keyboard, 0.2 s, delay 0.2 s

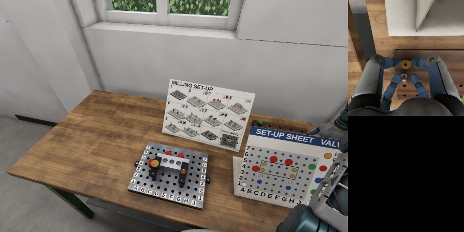R 671 620 438, 0 100 0, -51 0 86, 44, tips 0 -31 157, 31 0 157, 0 31 158, -32 0 157. Base. Head 14 43. Camera 1552, 0 68 73, 100 0 0

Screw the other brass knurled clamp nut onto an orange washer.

> f1 x1
